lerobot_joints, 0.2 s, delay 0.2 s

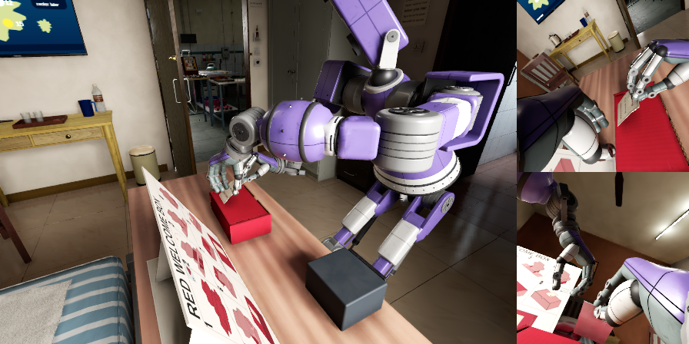R joints 50 50 -60 127 -65 -58 111, 513 -112 897, 87 25 -41, 45 -11 89, 0, tips 15 40 124, 21 50 125, 4 51 126, -12 51 121. L joints 123 24 -93 83 98 -52 -12, 577 -38 913, 0 0 -100, -38 93 0, 28, tips 15 -25 124, 21 -68 125, 4 -68 125, -12 -69 122. Torso joints 350. Base. Camera 762 561 1254, -37 -82 -43, -91 42 -2
{"right_j1.pos": 49.5, "right_j2.pos": 50.4, "right_j3.pos": -59.9, "right_j4.pos": 127.4, "right_j5.pos": -65.4, "right_j6.pos": -57.9, "right_j7.pos": 111.1, "right_grip.pos": 0, "right_thumb_x.pos": 15.3, "right_thumb_y.pos": 39.5, "right_thumb_z.pos": 123.7, "right_index_x.pos": 21.0, "right_index_y.pos": 50.4, "right_index_z.pos": 125.4, "right_middle_x.pos": 3.7, "right_middle_y.pos": 51.3, "right_middle_z.pos": 125.5, "right_ring_x.pos": -12.3, "right_ring_y.pos": 50.9, "right_ring_z.pos": 120.8, "left_j1.pos": 123.0, "left_j2.pos": 24.1, "left_j3.pos": -92.6, "left_j4.pos": 82.6, "left_j5.pos": 98.4, "left_j6.pos": -51.8, "left_j7.pos": -11.8, "left_grip.pos": 29, "left_thumb_x.pos": 15.2, "left_thumb_y.pos": -25.2, "left_thumb_z.pos": 124.4, "left_index_x.pos": 20.9, "left_index_y.pos": -67.9, "left_index_z.pos": 125.3, "left_middle_x.pos": 4.0, "left_middle_y.pos": -68.2, "left_middle_z.pos": 125.2, "left_ring_x.pos": -12.0, "left_ring_y.pos": -68.6, "left_ring_z.pos": 121.7, "t1.pos": 350.0, "forward.pos": 0.0, "left.pos": 0.0, "turn_left.pos": 0.0}

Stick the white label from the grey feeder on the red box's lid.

{"right_j1.pos": 48.2, "right_j2.pos": 51.5, "right_j3.pos": -60.9, "right_j4.pos": 125.3, "right_j5.pos": -69.4, "right_j6.pos": -55.5, "right_j7.pos": 113.8, "right_grip.pos": 0, "right_thumb_x.pos": 15.5, "right_thumb_y.pos": 46.8, "right_thumb_z.pos": 121.5, "right_index_x.pos": 20.7, "right_index_y.pos": 43.5, "right_index_z.pos": 122.4, "right_middle_x.pos": 4.2, "right_middle_y.pos": 48.2, "right_middle_z.pos": 124.5, "right_ring_x.pos": -12.0, "right_ring_y.pos": 50.7, "right_ring_z.pos": 121.5, "left_j1.pos": 123.1, "left_j2.pos": 24.2, "left_j3.pos": -92.6, "left_j4.pos": 82.6, "left_j5.pos": 98.4, "left_j6.pos": -51.8, "left_j7.pos": -11.8, "left_grip.pos": 29, "left_thumb_x.pos": 15.4, "left_thumb_y.pos": -24.9, "left_thumb_z.pos": 124.4, "left_index_x.pos": 21.1, "left_index_y.pos": -67.8, "left_index_z.pos": 125.8, "left_middle_x.pos": 4.1, "left_middle_y.pos": -68.5, "left_middle_z.pos": 125.2, "left_ring_x.pos": -12.1, "left_ring_y.pos": -69.2, "left_ring_z.pos": 121.7, "t1.pos": 350.0, "forward.pos": 0.1, "left.pos": 0.1, "turn_left.pos": 0.0}
